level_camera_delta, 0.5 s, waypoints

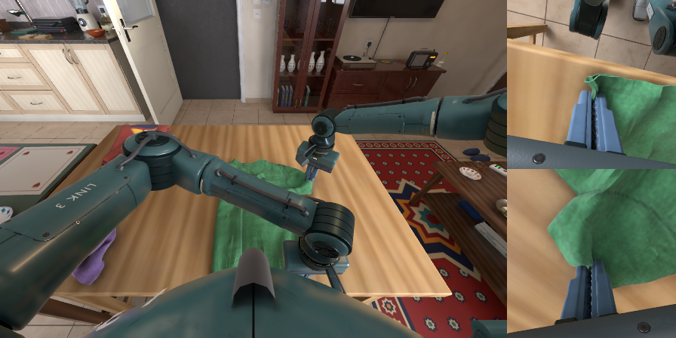R 187 461 416, 0 100 0, -84 0 55, 3. L 111 460 130, 0 100 0, -100 0 0, 3. Base. Head 0 45. Camera 1280, 0 71 71, 100 0 0

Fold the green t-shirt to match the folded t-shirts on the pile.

R496488502502492497497 L498496501500500496497 B500500500
